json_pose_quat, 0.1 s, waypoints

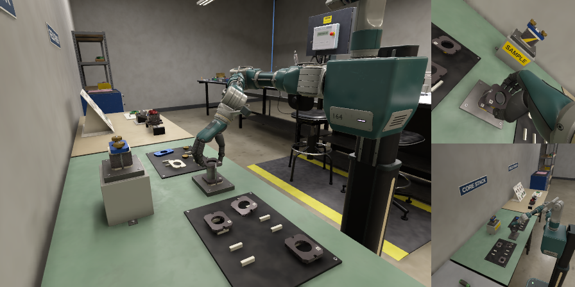R 452 -226 84, 0 3 -100, 100 0 0, 51, tips 15 13 124, 21 79 125, 4 79 125, -13 78 122, -28 75 109. Base. Camera 780 460 390, -43 -85 -31, -89 46 -3
{"arm": {"position": [0.452, -0.226, 0.084], "rotation": [0.009, -0.709, -0.705, -0.013], "gripper": 0.051, "thumb": [0.015, 0.013, 0.124], "index": [0.021, 0.079, 0.125], "middle": [0.004, 0.079, 0.125], "ring": [-0.013, 0.078, 0.122], "little": [-0.028, 0.075, 0.109]}, "base": [0.000, 0.000, 0.000]}

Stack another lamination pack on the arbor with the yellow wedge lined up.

{"arm": {"position": [0.451, -0.226, 0.067], "gripper": 0.037, "thumb": [0.014, 0.028, 0.122], "index": [0.021, 0.073, 0.124], "middle": [0.004, 0.072, 0.124], "ring": [-0.013, 0.075, 0.121]}}
